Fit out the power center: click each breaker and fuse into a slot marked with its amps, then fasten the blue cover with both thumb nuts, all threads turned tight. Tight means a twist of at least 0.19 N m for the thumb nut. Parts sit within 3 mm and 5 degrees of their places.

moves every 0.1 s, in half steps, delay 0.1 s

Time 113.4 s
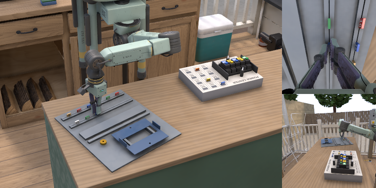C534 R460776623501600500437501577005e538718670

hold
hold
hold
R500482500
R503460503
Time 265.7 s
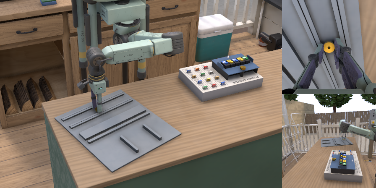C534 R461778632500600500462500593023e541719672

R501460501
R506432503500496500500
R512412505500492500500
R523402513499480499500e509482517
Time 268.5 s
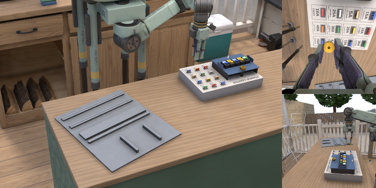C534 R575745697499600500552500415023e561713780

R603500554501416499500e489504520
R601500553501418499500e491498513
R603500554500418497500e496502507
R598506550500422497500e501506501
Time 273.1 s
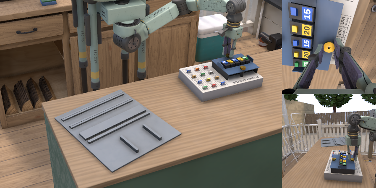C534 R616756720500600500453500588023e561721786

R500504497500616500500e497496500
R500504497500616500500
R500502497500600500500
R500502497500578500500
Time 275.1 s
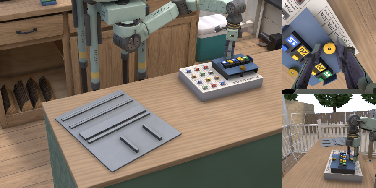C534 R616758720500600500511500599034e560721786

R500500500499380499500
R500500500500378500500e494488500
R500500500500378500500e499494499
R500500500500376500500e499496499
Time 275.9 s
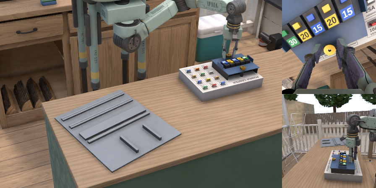C534 R617758720500600501400500493034e558716786

R501500501499380499500e499498501
R499500501500376500500e501502501
R499500499500378500500e501504501
R500500500500380500500e503506500
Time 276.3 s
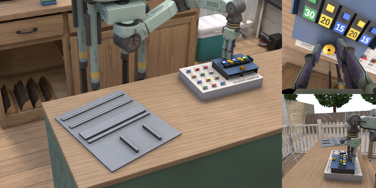C534 R616757720500600500441500420034e558716786

R500500500500376500500
R500500500500378500500e499500501
R499500501500378500500e501502501
R500502500500378500500e499500501
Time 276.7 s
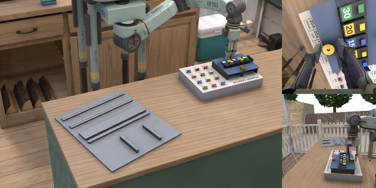C534 R616757720500600500524500403034e558716786

R500500500500378500500e500502500
R500498500500376500500
R500500500500378500500e501504501
R500500500500380500500e501504501
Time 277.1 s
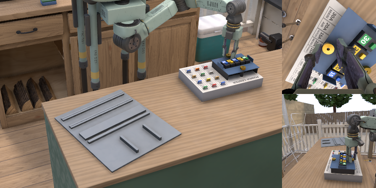C534 R617757720500600500590500456034e558715786

R499502499500388500500e499500501
R500500500500408500500e497494500
R500498500500438500500
R500500500500470500500
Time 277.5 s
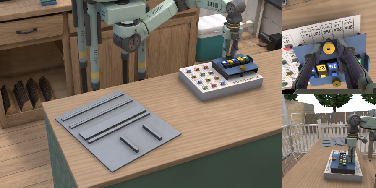C534 R616757720500600500596500528034e558715786

R500500500500494500466
hold
hold
hold
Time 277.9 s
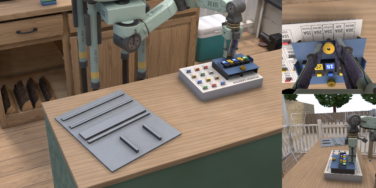C534 R616757720500600500594500534025e558715786

hold
hold
hold
hold
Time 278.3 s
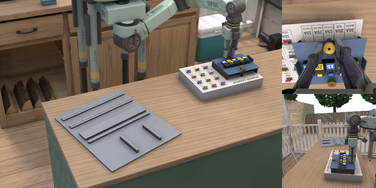C534 R616757720500600500594500534024e558715786

R501500499500514500500
R501500499500542500500
R501500501499576499500
R501500501499602499500
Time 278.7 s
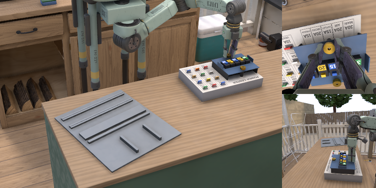C534 R616757720500600500599500515023e558716786

R503500500500616500500
R503500500500624500500
R503500500500626500500e504510498
R503500500499622499500
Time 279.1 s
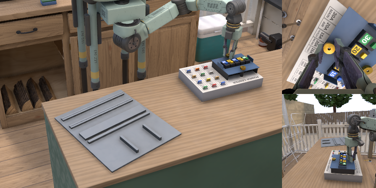C534 R616757720499600500578501438023e560721786

R504500498499624499500e503506500
R504500498499626499500e500498500
R504500498499624499500
R506500497500624497500e499494499
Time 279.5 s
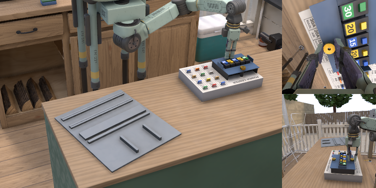C534 R616758720499600500502500400023e561721786

R506500497499624499500e499494499
R504500496499624499500
R504500496499624499500e500500500
R504500496499626499500e499496499
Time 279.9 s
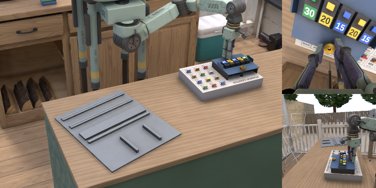C534 R616758720499600501425500434023e561722786

R504500496499624499500
R503500497499626499500e500498500
R501500496499624499500
R501500496499626499500e503506500
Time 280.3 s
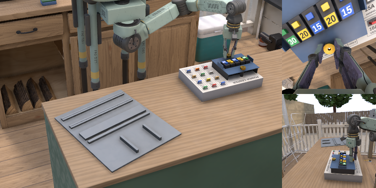C534 R616758720500600500401500516023e561722786

R501500496500624500500e499496499
R501500496500622500500
R501500496500626500500e497496500
R500500497500626500500e497494500
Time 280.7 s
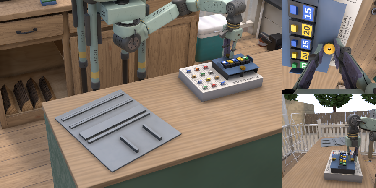C534 R616758720500600501449500586023e561722786

R500500497500624500500
R500500497500624500500
R501500499500612500500e506516500
R501500499500594500500e497492500
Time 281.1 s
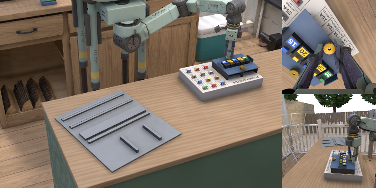C534 R616758720500600500534500594023e561723786

R501500499500564500500e494484500
R501500499500530500500
hold
hold
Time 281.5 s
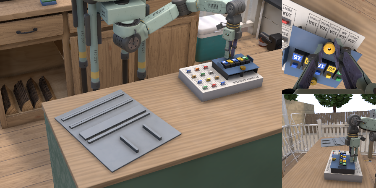C534 R616758720500600500567500574023e561722786

R501500499500500500511
hold
hold
hold
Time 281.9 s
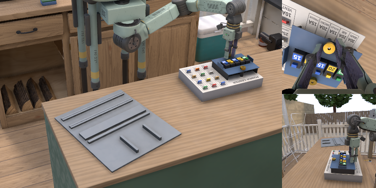C534 R616758720500600500567500574034e561722786

R500500500500494500500
R500500500500470500500
R500500500500442500500
R500500500500410500500
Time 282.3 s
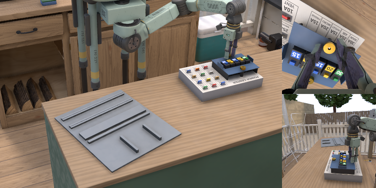C534 R616758719500600500556500583034e561722786

R500500500500390500500
R500500500500382500500e484468499
R500500500500378500500e493486499
R501500501499376499500
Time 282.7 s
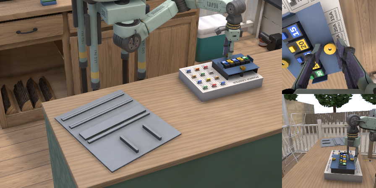C534 R616758719500600501481499598034e559717786

R501500501499378499500e500502503
R501500501500376500500e501504501
R500500500500380500500
R500500500500380500500e503504500
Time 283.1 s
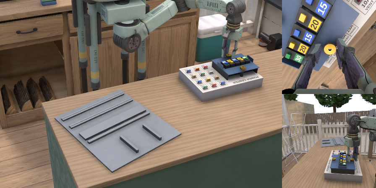C534 R617758720500600500412500548034e559716786

R499498501500378500500
R500502500499378501500e501506501
R500500500500378500500e500502500
R500500500500376500500
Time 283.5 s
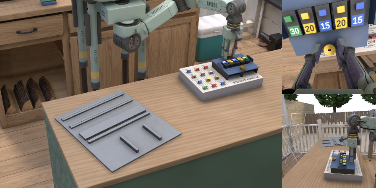C534 R617758720500600500407500464034e558716786

R500498500500376500500e500500500
R499500501500378500500
R500502500500378500500e501506501
R500500500500376500500e501504501
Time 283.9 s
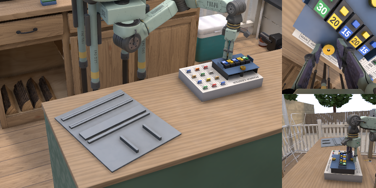C534 R616758720500600500468500405034e558716786

R500500500500376500500e500500500
R500500500500376500500e500500500
R500500500500378500500e499498501
R500500500500380500500e501504501
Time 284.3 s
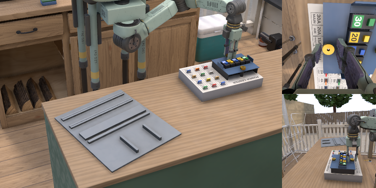C534 R616758720500600500553500415034e558716786

R499500501500376500500e500498500
R499500499500376500500e500500500
R500500500500382500500e500500500
R500500500500398500500
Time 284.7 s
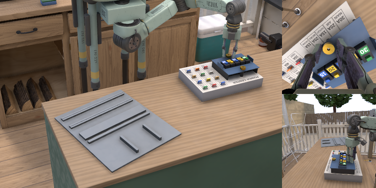C534 R616758720500600500599500486034e558716786

R500500500500418500500e501502499
R499498499500452500500
R501500499500482500466
R500500500
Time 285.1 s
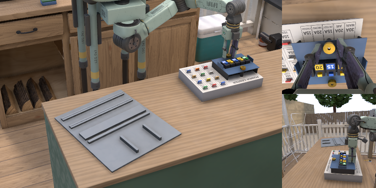C534 R616758720500600500594500535034e558716786

hold
hold
hold
hold
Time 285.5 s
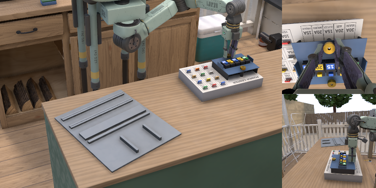C534 R616758720500600500594500535024e558716786

hold
hold
R501500501500506500500
R501500501500530500500
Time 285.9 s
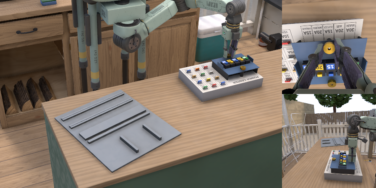C534 R616758719500600500594500534023e558716786

R501500501500558500500
R501500501500590500500
R501500501500610500500
R503500500500618500500
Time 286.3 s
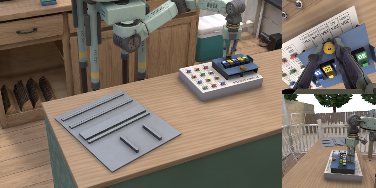C534 R616758720500600500599500487023e559718786

R504500501500622500500e504508498
R504500501500622500500
R506500500500626500500e499494499
R506500500500626500500e499494499
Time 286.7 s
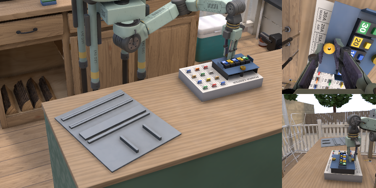C534 R616758720499600500554500416023e560722786

R506500500499624499500
R506500497499622499500e500502500
R506500497499624499500e499496499
R506500497499624499500
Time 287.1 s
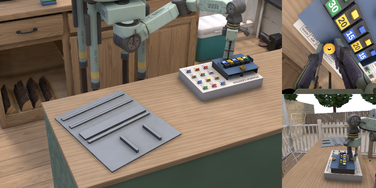C534 R616758720499600501470500405023e561721786

R506500497499626499500e500500500
R504500496499624499500e499498501
R504500496499624499500
R503500494497622500500e500500500
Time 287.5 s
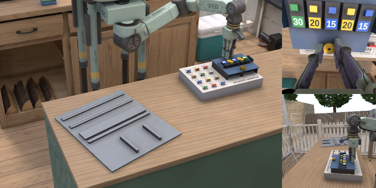C534 R616758720499600501407500462023e561721786

R503500494497626500500
R503500494497624500500e497496500
R501500496499624499500e497492500
R500500494499624499500
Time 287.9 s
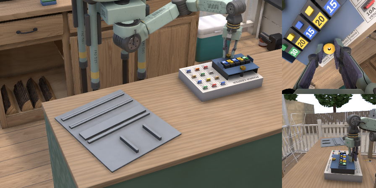C534 R616758720500600501412500548023e561722786

R500500494500624500500e500502500
R498500496500626500500e499496499
R498500496499624501500
R500500497499622501500e500500500
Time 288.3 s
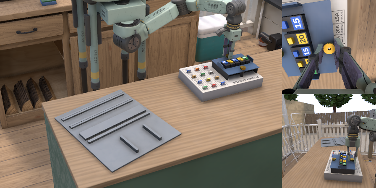C534 R617758720501600500481500598023e560721786

R499500499500622500500e499496501
R499500499500606500500
R499500499500582500500
R499500499500546500500
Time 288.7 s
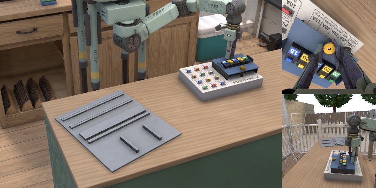C534 R616758720500600500557500582023e561722786

R500500500500518500500
hold
hold
R500500500500498500511
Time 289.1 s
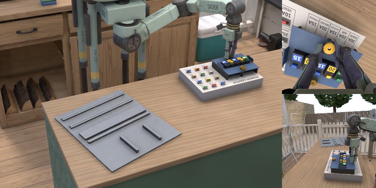C534 R616758720500600500568500574023e561724786

hold
hold
hold
R500500500500496500500
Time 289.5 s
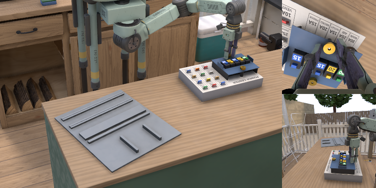C534 R616758720500600500567500574034e561724786

R500500500500472500500
R501500499500440500500
R501500499500410500500e490474499
R500500500500390500500
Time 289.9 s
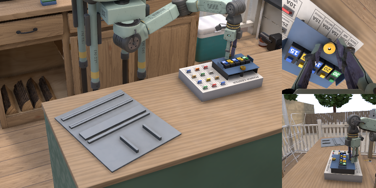C534 R616758719500600500543500590034e561722786

R500500500500382500500
R500500500499378499500
R501500501499376499500e496492502
R499500501500376500500
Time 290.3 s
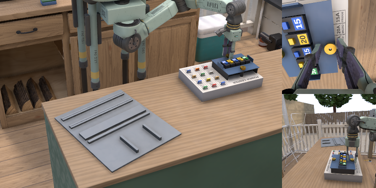C534 R617758719501600500460500592034e559716786

R500500500499378501500e501502499
R500498500500378500500e501502499
R501500501500378500500
R500500500500376500500e501504501
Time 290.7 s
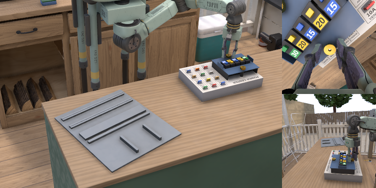C534 R617758719500600500404500529034e559716786

R500500500500376500500
R500502500500376500500e501506501
R501498501500378500500e499502501
R500500500500378500500e499502501
